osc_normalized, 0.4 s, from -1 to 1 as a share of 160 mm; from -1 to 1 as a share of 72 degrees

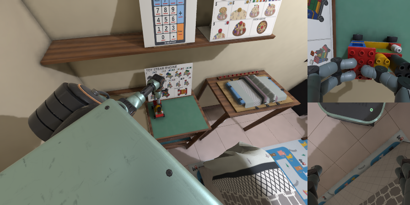R 104 -331 688, 0 0 -100, 97 26 0, 126, tips 0 -75 146, 12 74 147, -12 74 147. L 509 402 914, 0 0 -100, -55 -84 0, 7, tips 0 12 131, 12 -11 132, -12 -12 133. Base. Head 44 56. Camera 105 51 1684, 40 39 -83, 69 -72 0

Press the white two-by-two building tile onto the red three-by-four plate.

[0.000, 0.000, 0.000, 0.000, 0.000, 0.000, -1.00, 0.000, 0.000, 0.000, 0.000, 0.000, 0.000, 0.000, 0.000, 0.000, 0.000, -0.003, 0.006, 0.000, 0.000, 0.000, 0.93, 0.000, -0.008, -0.012, 0.000, 0.012, -0.002, 0.000, 0.018, -0.015, 0.000, 0.000, 0.000, 0.000, 0.000]
